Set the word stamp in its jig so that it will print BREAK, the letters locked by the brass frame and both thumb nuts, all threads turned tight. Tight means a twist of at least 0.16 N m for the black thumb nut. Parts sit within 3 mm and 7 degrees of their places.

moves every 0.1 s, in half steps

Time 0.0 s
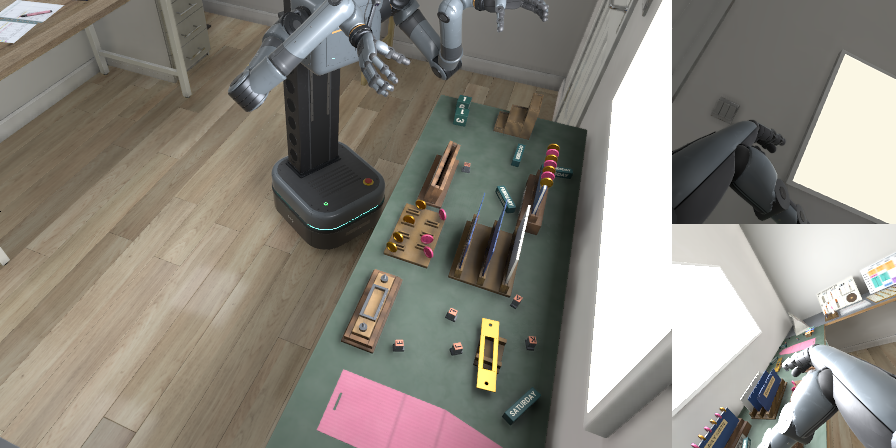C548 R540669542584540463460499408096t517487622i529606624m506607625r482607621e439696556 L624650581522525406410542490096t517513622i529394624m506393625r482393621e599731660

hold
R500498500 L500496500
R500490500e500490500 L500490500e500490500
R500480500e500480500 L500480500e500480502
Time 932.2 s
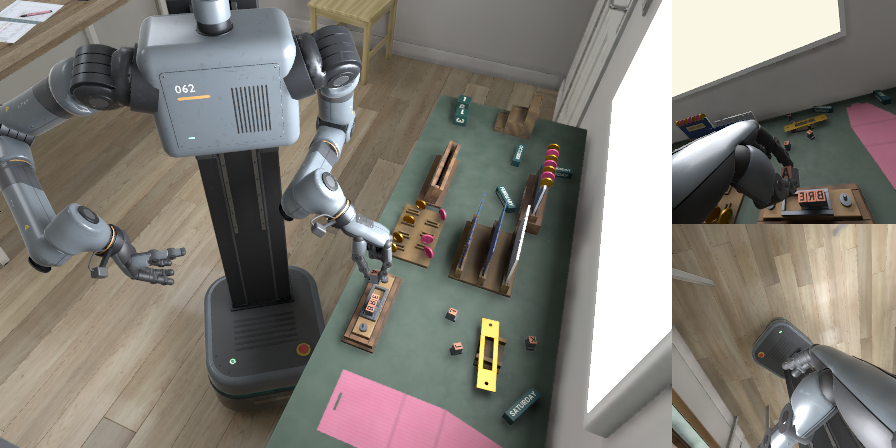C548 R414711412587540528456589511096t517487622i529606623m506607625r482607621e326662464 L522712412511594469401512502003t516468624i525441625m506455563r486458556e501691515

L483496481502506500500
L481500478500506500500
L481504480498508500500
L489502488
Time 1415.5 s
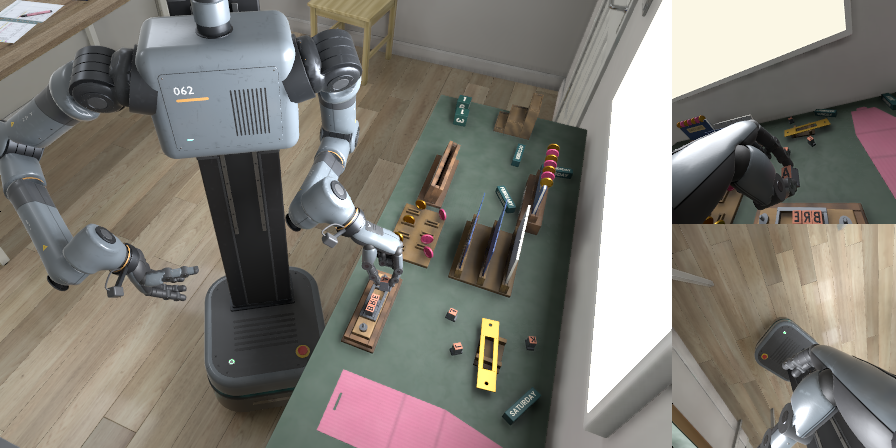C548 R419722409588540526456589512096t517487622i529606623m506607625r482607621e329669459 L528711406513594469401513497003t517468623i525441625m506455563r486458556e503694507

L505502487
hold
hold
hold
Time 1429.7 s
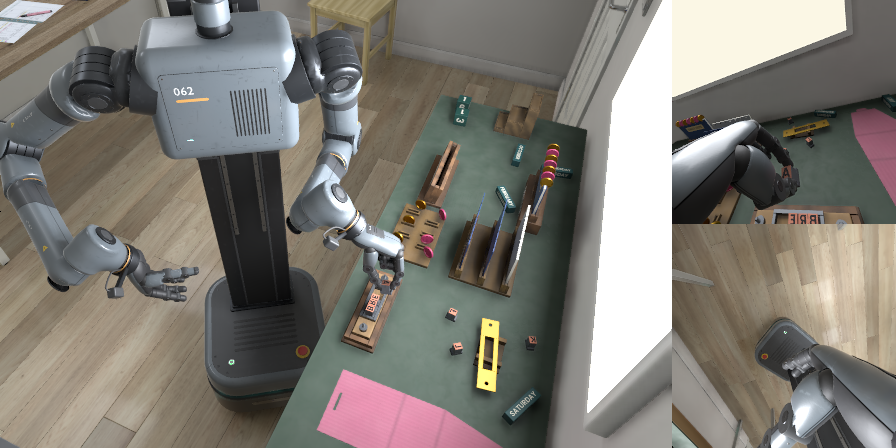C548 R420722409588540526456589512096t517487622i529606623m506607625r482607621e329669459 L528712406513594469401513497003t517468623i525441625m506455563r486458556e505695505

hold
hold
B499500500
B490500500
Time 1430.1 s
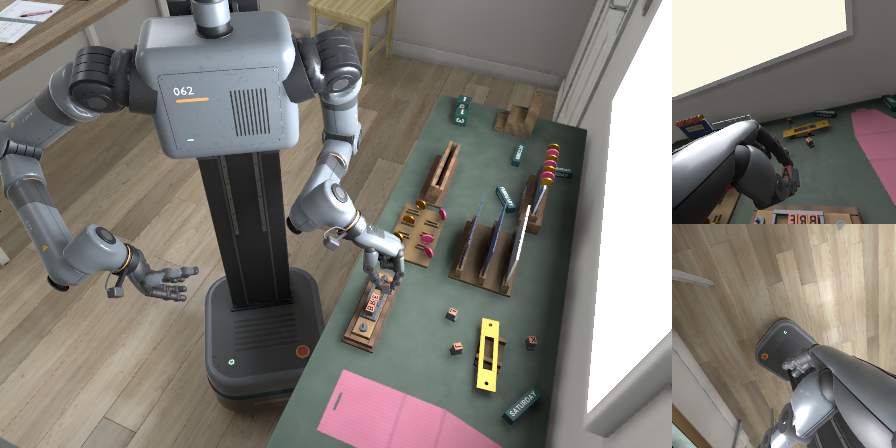C548 R420722409588540526456589512096t517487622i529606623m506607625r482607621e329669459 L528711406513594469401513497003t517468623i525441625m506455563r486458556e505695506

B476500500
B464500500
B461500500
B469500500
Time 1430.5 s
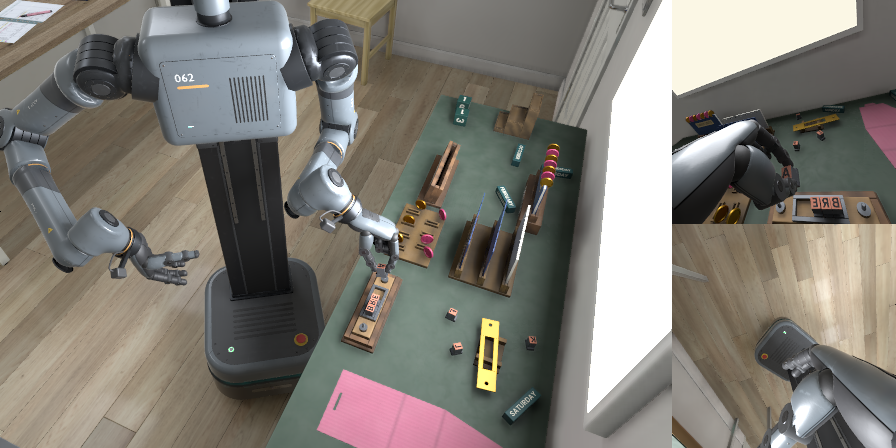C548 R417722423588540526456589512096t517487622i529606623m506607625r482607621e327669472 L526711419513594469401513496003t517468623i525441625m506455563r486458556e502695519

Lt503484495 B484500500
hold
hold
hold
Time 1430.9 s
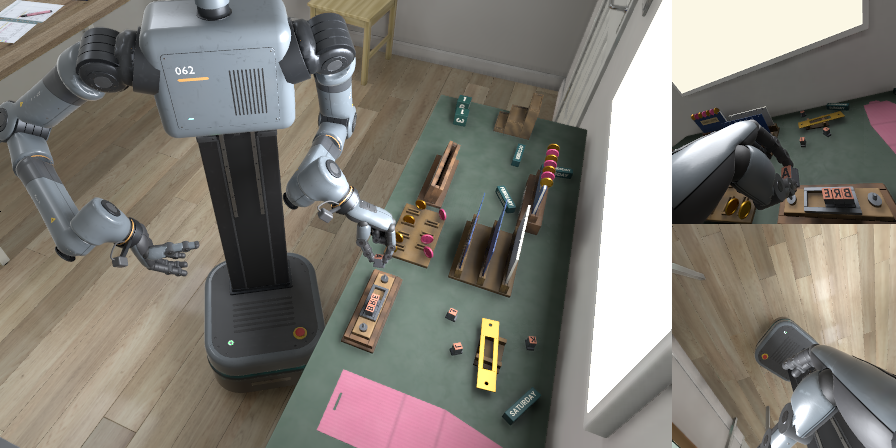C548 R417722426588540526456589513096t517487622i529606623m506607625r482607621e326669476 L525712422513594469401513497003t517468623i525441625m506455563r486458556e501695523

hold
hold
hold
hold
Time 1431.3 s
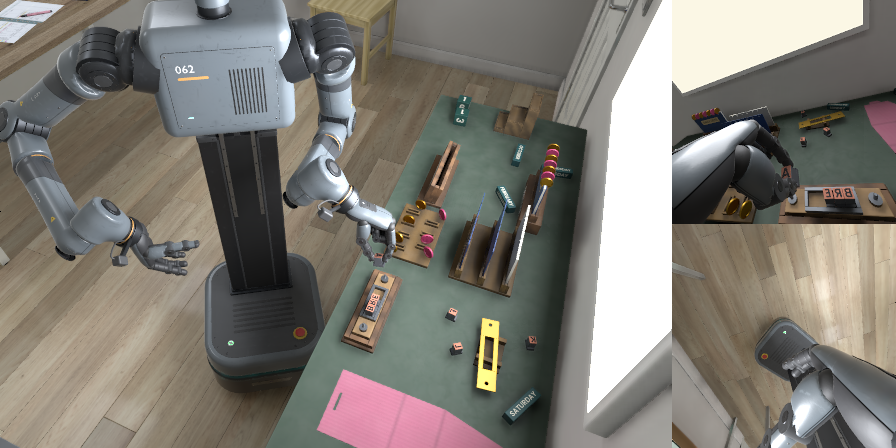C548 R416722427588540526456589512096t517487622i529606623m506607625r482607621e326669476 L525711423513594469401513497003t517468623i525441625m506455563r486458556e501695523

L499500506502500500500
L498498519
L496498528502500500500
L496502526
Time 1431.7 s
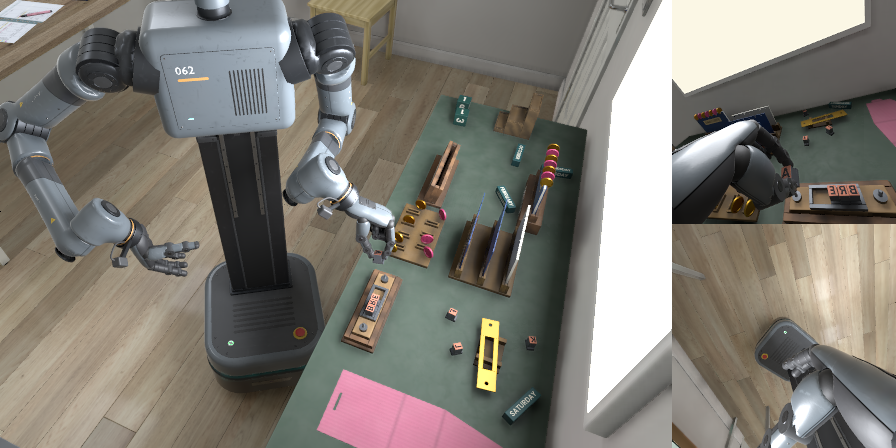C548 R417722426588540526456589512096t517487622i529606623m506607625r482607621e326669476 L525711426513594470401513497003t517468623i525441625m506455563r486458556e501693526

L497504513500500500500
hold
hold
hold
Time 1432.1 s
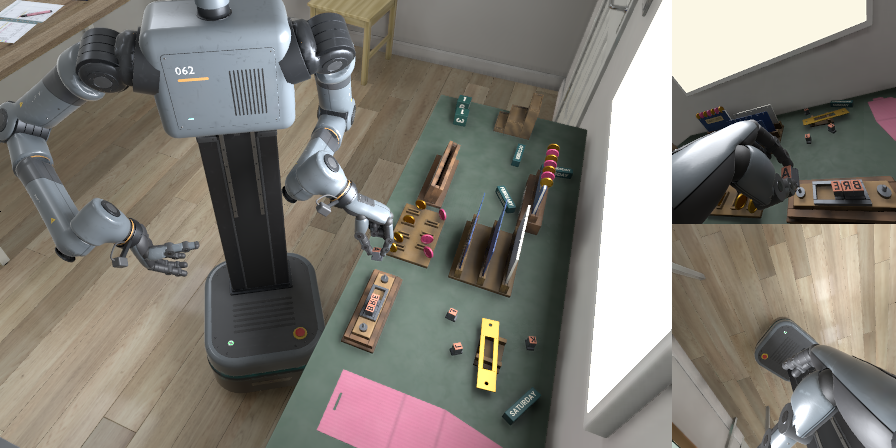C548 R417722426588540526456589512096t517487622i529606623m506607625r482607621e326669476 L524712428513594470401513497003t517468623i525441625m506455563r486458556e501692528

B501500500
B510500500
B525500500
B537500500
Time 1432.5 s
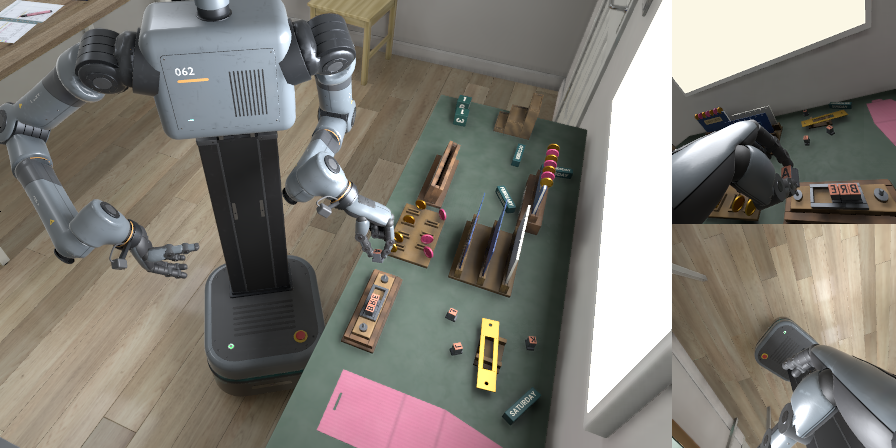C548 R417721423588540525456589512096t517487622i529606623m506607625r482607621e327669471 L525711425513594469401513497003t517468623i525441625m506455563r486458556e502692523

B539500500
B530500500
B515500500
hold
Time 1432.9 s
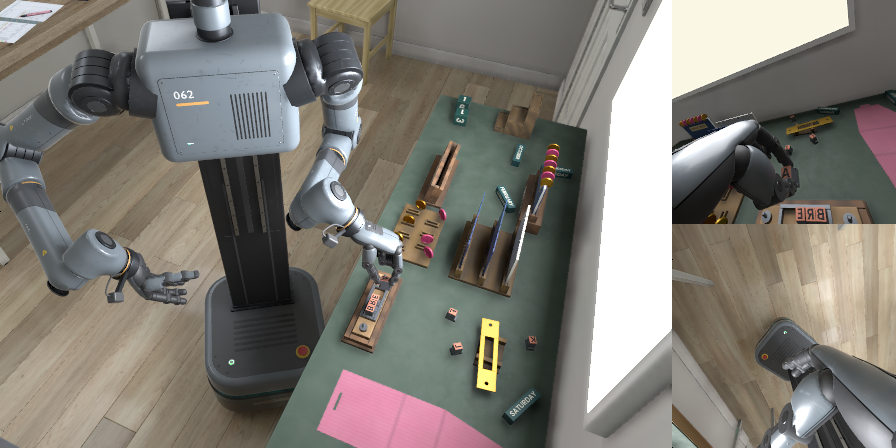C548 R420723407588540526456589513096t517487622i529606623m506607625r482607621e329669458 L528712409513595471401513497003t517468623i525441625m506455563r486458556e504692510

hold
hold
hold
hold
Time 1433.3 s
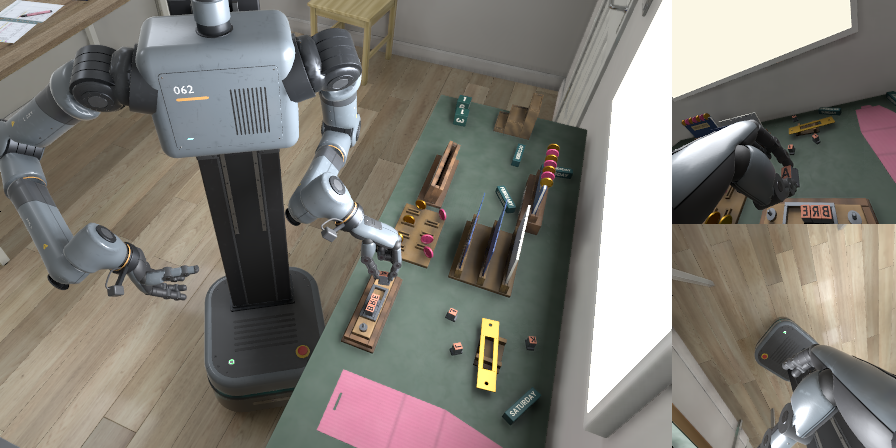C548 R420722409588540526456589512096t517487622i529606623m506607625r482607621e329669459 L527712411513594470401513497003t517468623i525441625m506455563r486458556e504692511

hold
hold
L501498504
hold
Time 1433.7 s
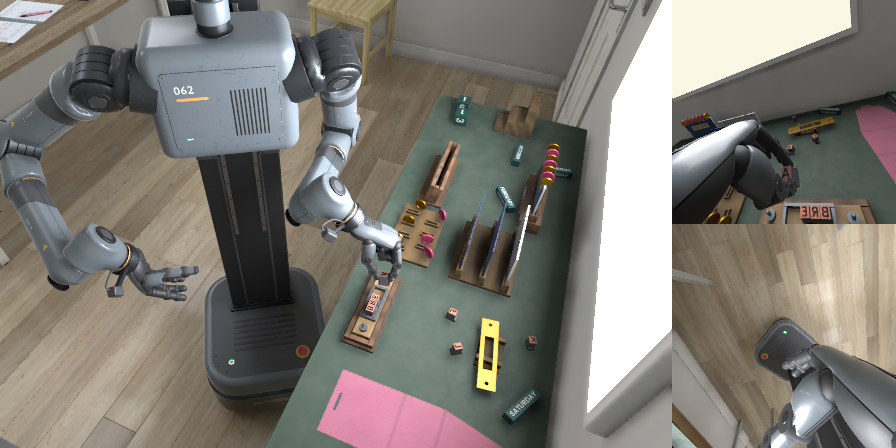C548 R420722409588540526456589512096t517487622i529606623m506607625r482607621e329669459 L527712411513594470401513497003t517468623i525441625m506455563r486458556e504692511

L499500496
L488500492500504500500
L476498487500508500500
L469498482500512500500
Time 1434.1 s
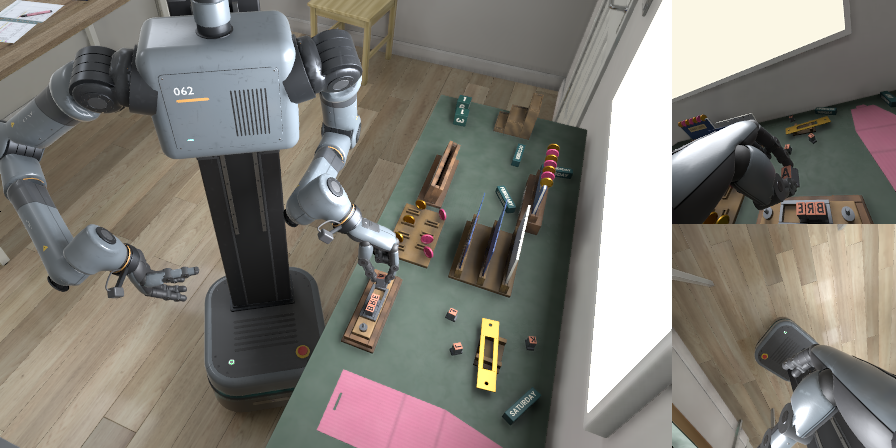C548 R420722409588540526456589512096t517487622i529606623m506607625r482607621e329669459 L525712409512594470401513500003t517468623i525441625m506455563r486458556e504693510

L469502482498512500500
L481502488
L495500495500502502500
L500500500
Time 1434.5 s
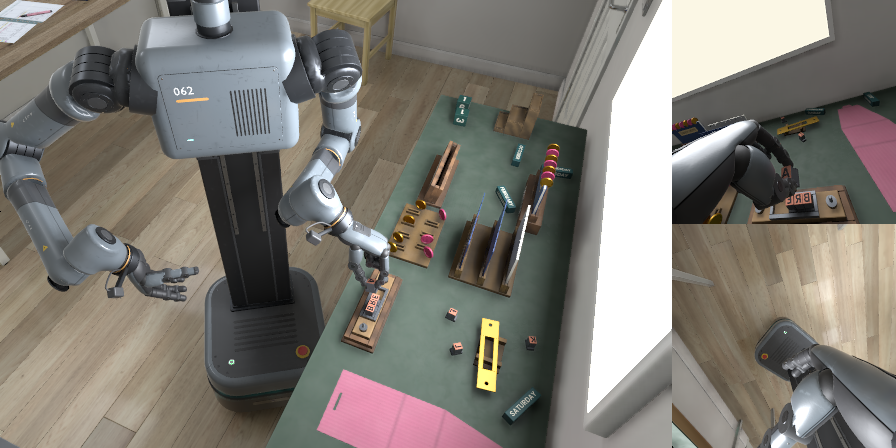C548 R420722409588540526456589512096t517487622i529606623m506607625r482607621e329669459 L520712407510594469401512505003t517468623i525441625m506455563r486458556e504693508

hold
B500500501
B500500510
B500500527
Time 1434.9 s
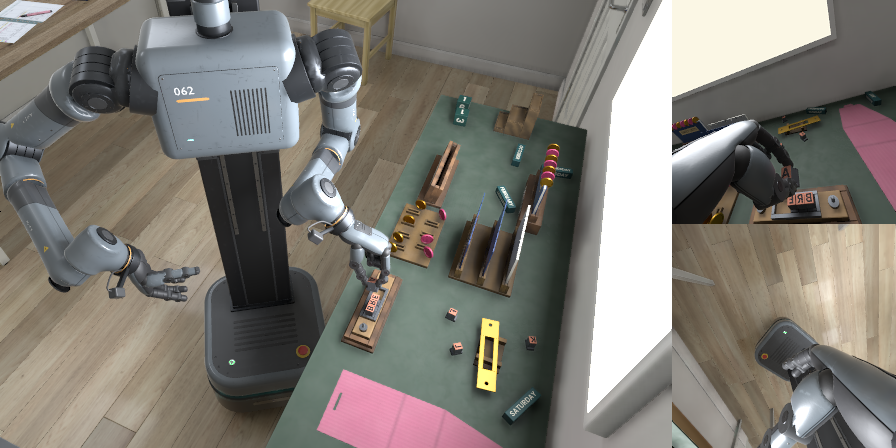C548 R421722409588540527456589512096t517487622i529606623m506607625r482607621e329669458 L522712408511594469401512503003t517468623i525441625m506455563r486458556e504693509

R502500500 L502500502 B500500545
B500500553
B500500548
B500500533
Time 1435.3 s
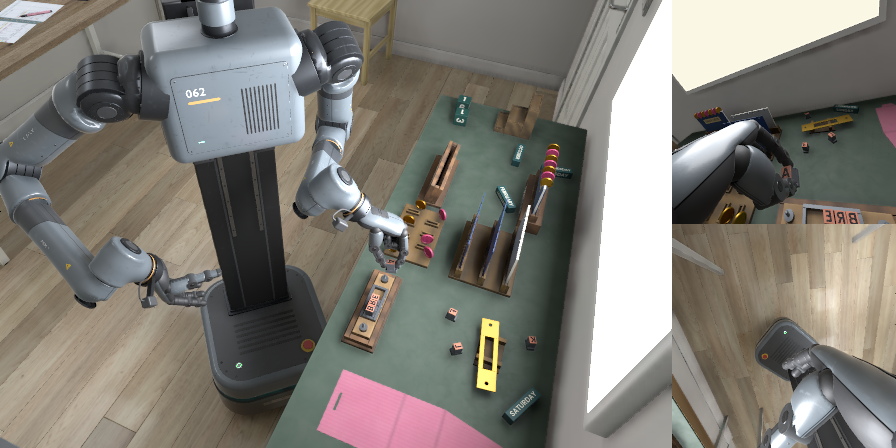C548 R433722406583540540455589505096t517487622i529606623m506607625r482607621e334669442 L532712421515594471401512489003t517468623i525441625m506455563r486458556e499693518

B500500514
R496500501
L498500498
hold
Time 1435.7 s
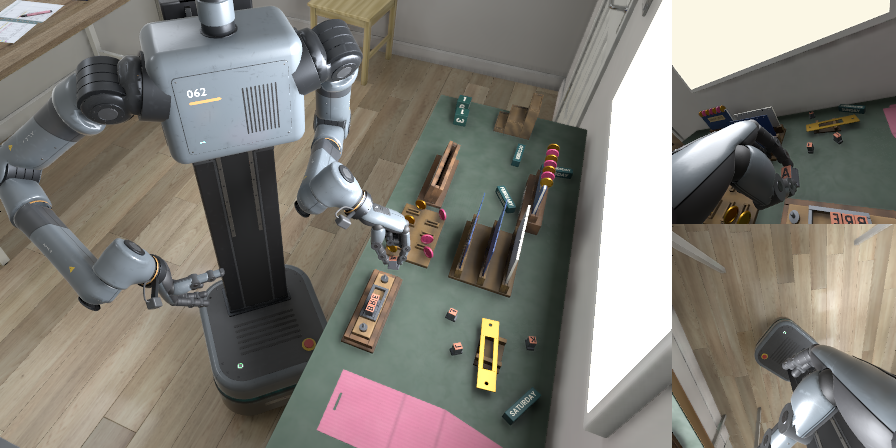C548 R433722407582540541455589504096t517487622i529606623m506607625r482607621e335669440 L533712422515594471402512488003t517468623i525441625m506455563r486458556e498693519

hold
hold
hold
L502498510500498500500
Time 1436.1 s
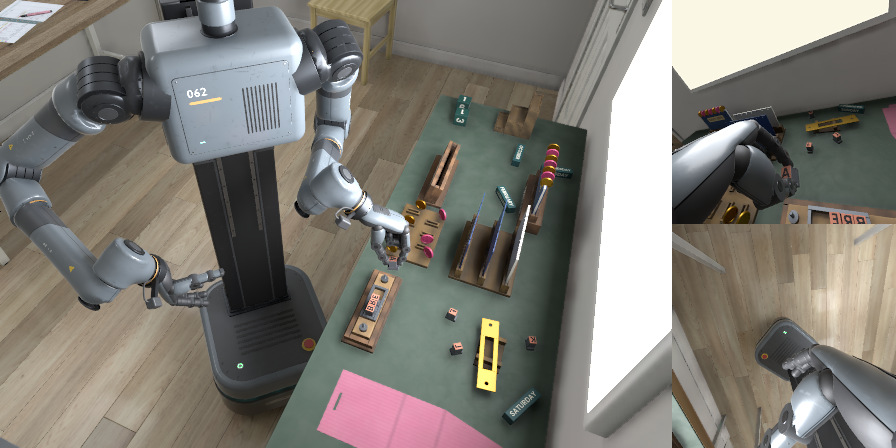C548 R433722406582540541455589505096t517487622i529606623m506607625r482607621e335669440 L533712422515594471402512488003t517468623i525441625m506455563r486458556e498693519

L507496521500496500500
L510498526500494498500
L509502522500494498500
L505504513
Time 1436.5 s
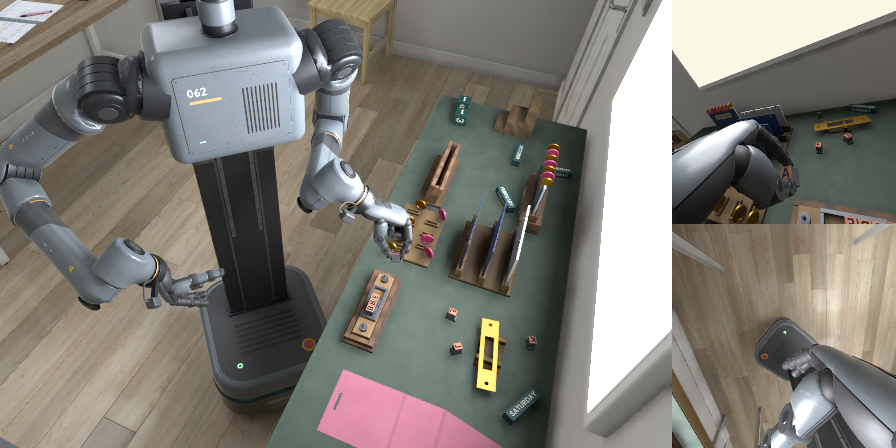C548 R433722407582540541455589504096t517487622i529606623m506607625r482607621e335669440 L535712427517594471402513484003t517468623i525441625m506455563r486458556e497691523

hold
L500500500
hold
B500500499
B500500489
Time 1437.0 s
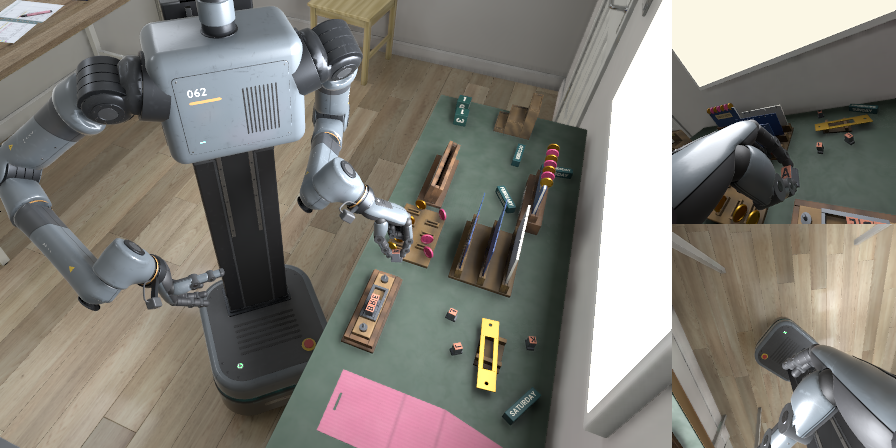C548 R433722406582540541455589504096t517487622i529606623m506607625r482607621e335669440 L535712427517594471402513484003t517468623i525441625m506455563r486458556e497691524

B500500471
R498500500 B500500453
L498498498 B500500447
B500500453
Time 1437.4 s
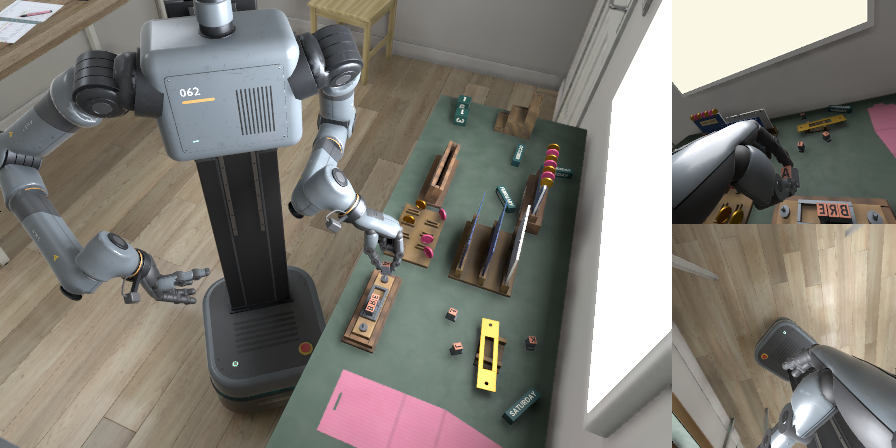C548 R424722408586540531455589510096t517487622i529606623m506607625r482607621e331669453 L527712416514594470401513495003t517468623i525441625m506455563r486458556e502691517

B500500468
B500500487
R504500499 L504502501
hold
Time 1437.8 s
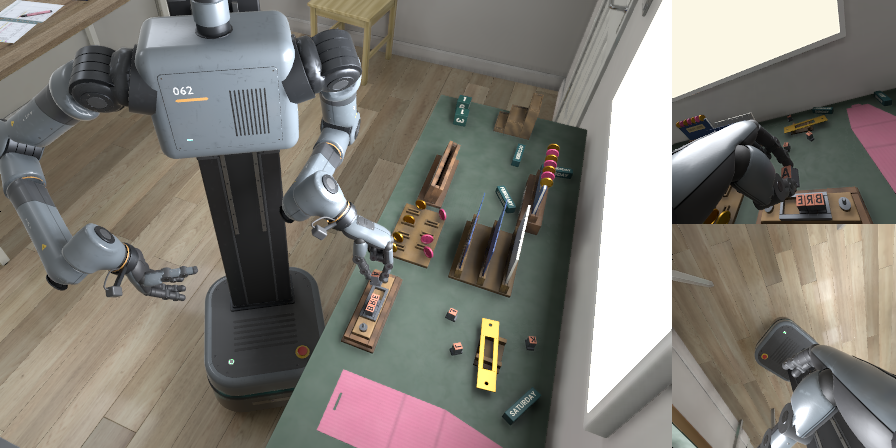C548 R419722409588540525456589512096t517487622i529606623m506607625r482607621e329669460 L523712411512594469401513501003t517468623i525441625m506455563r486458556e504691513

hold
hold
hold
hold
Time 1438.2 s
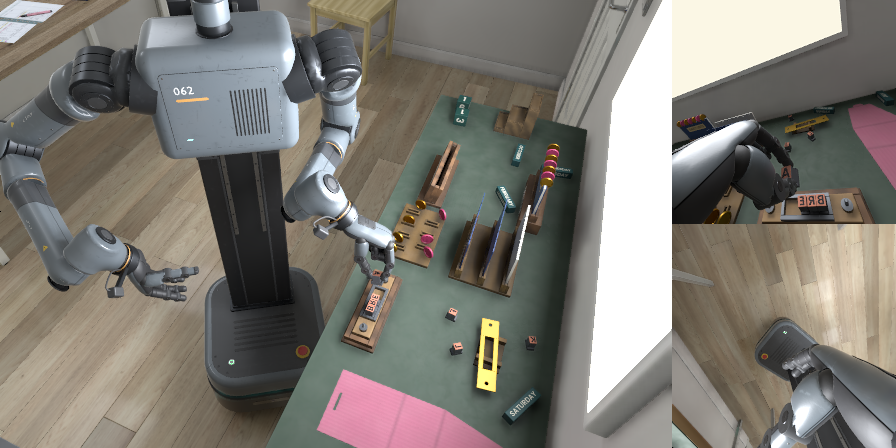C548 R420722409588540526456589512096t517487622i529606623m506607625r482607621e329669459 L523712412512594469401513501003t517468623i525441625m506455563r486458556e504691513

L506498488
L511496477502498502500
L514500472500496500500
L515502474
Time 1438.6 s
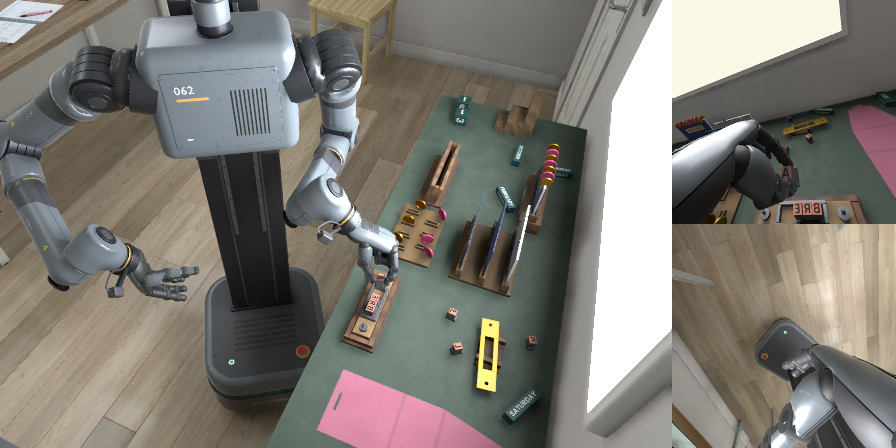C548 R420722409588540526456589512096t517487622i529606623m506607625r482607621e329669459 L526712408512594469401513500003t517468623i525441625m506455563r486458556e503694508

L509502484498498500500
hold
hold
hold
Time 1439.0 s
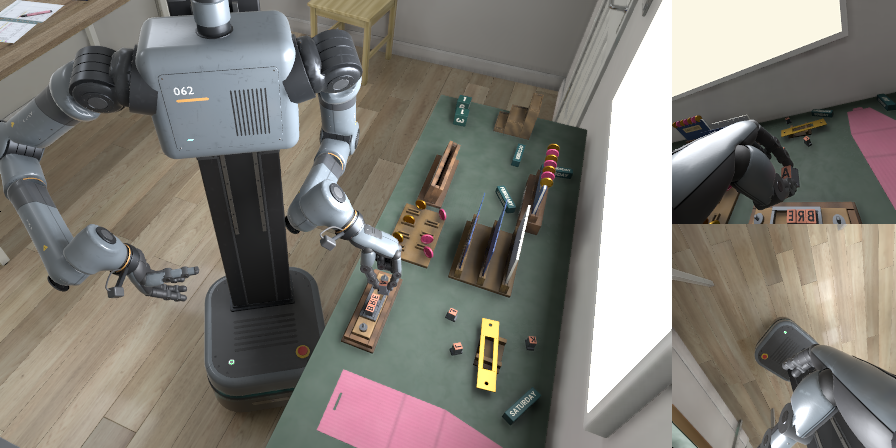C548 R420722409588540526456589512096t517487622i529606623m506607625r482607621e329669459 L527712405512594469401512499003t517468623i525441625m506455563r486458556e503695506

B499500500
B490500500
B475500500
B463500500
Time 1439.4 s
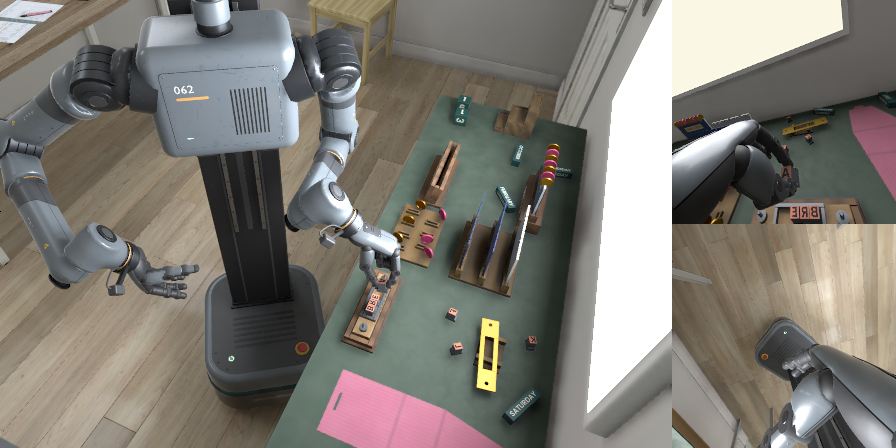C548 R419723413588540526456589513096t517487622i529606623m506607625r482607621e328669464 L526713409512594469401512499003t517468623i525441625m506455563r486458556e502695511

B461500500
B469500500
B485500500
L503506487502500500500
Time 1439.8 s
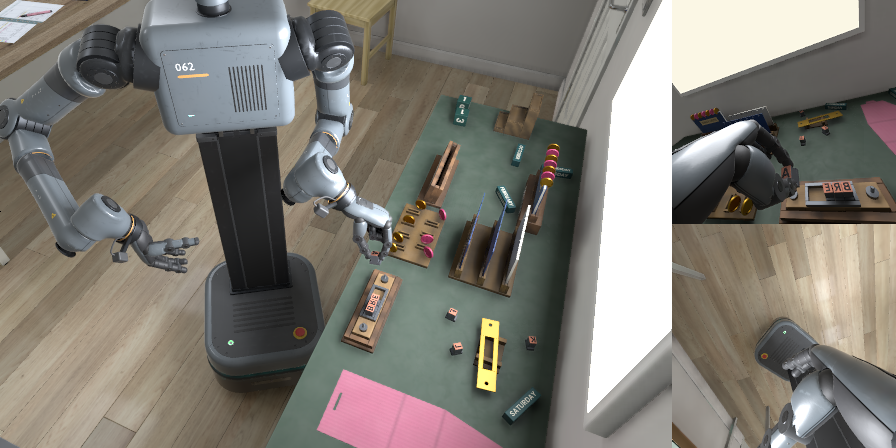C548 R416721429588540525456589512096t517487622i529606623m506607625r482607621e326669477 L523711425512594468401513499003t517468623i525441625m506455563r486458556e500694524

hold
hold
hold
hold
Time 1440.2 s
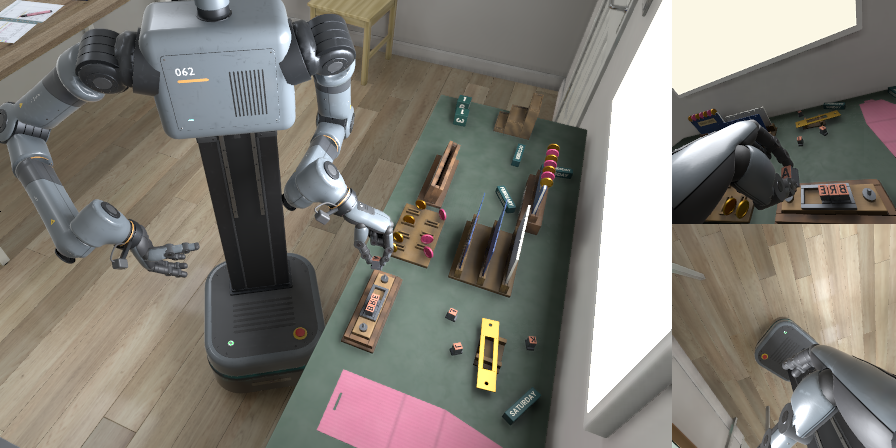C548 R417722426588540526456589512096t517487622i529606623m506607625r482607621e326669476 L524712423513594469401513499003t517468623i525441625m506455563r486458556e500694523

hold
hold
L501500506502500500500
L501496520502498502500
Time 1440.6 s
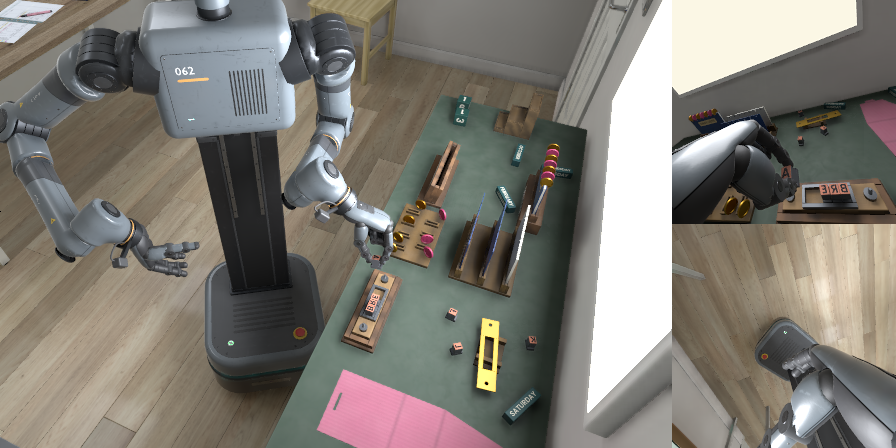C548 R417722426588540526456589513096t517487622i529606623m506607625r482607621e326669476 L524712423513594469401513499003t517468623i525441625m506455563r486458556e500694524

L500498527502498500500
L500502525500498498500
L499502515
hold
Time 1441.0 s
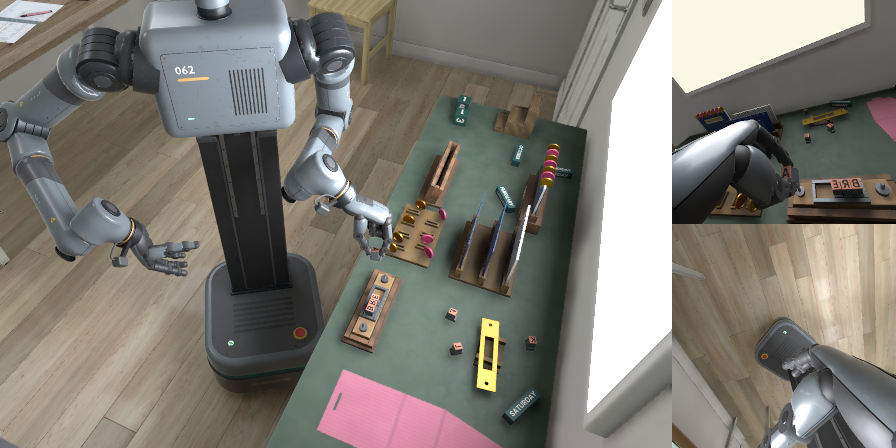C548 R416722426588540526456589512096t517487622i529606623m506607625r482607621e326669476 L523712428513594470401513497003t517468623i525441625m506455563r486458556e499692529

hold
hold
B501500500
B510500500
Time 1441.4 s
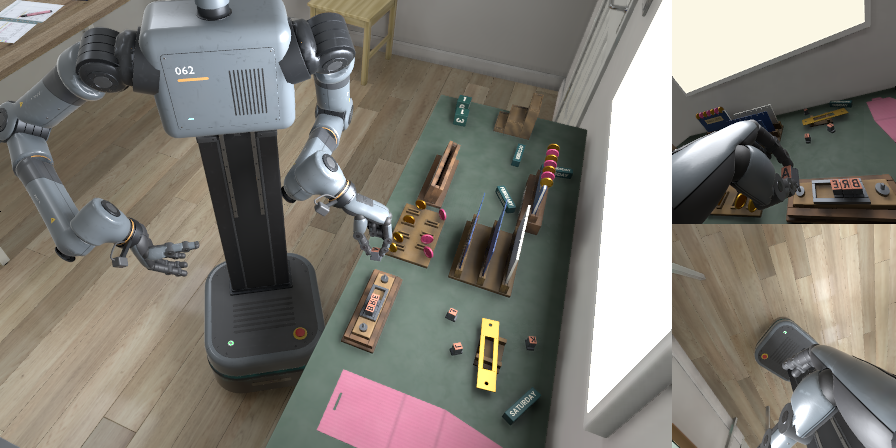C548 R417722426588540526456589512096t517487622i529606623m506607625r482607621e326669476 L524712428513594470401513497003t517468623i525441625m506455563r486458556e499692529

B525500500
B537500500
B539500500
B530500500
